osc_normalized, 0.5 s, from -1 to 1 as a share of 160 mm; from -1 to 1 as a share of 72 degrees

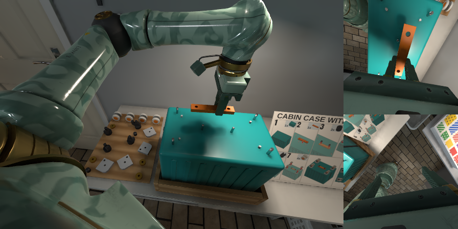R 415 -391 500, 0 0 -100, 0 -100 0, 110. L 471 127 345, 0 1 -100, 84 54 0, 23. Base. Head 38 45. Camera 143 49 625, 56 44 -71, 61 -79 0

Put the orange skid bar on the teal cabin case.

[0.000, 0.000, 0.000, 0.000, 0.000, 0.000, -1.00, 0.009, -0.027, -0.012, 0.000, 0.000, -0.014, 0.99, 0.000, 0.000, 0.000, 0.000, 0.000]
